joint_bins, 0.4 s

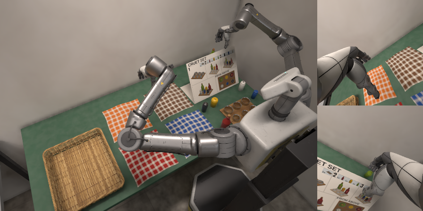R joints 75 63 -40 89 -114 93 -137, 682 -269 346, -3 0 -100, 99 -12 -3, 65, tips 12 10 134, 25 93 135, 6 90 135, -11 91 131. L joints 56 72 -25 126 70 -97 58, 597 314 347, 0 0 -100, -100 0 0, 104, tips 9 10 133, 25 -112 135, 7 -113 135, -11 -113 131. Torso joints 689. Base. Camera -153 665 1165, 55 -30 -78, -49 -87 -1

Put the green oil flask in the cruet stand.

135 119 121 82 118 117 108 124 128 133 128 128 124 128 128 126 128 128 128 128 128 128 128 128 128 128 128 255 128 128 128 128 128 128 128 128 128 128 128 128 128 128 128 128
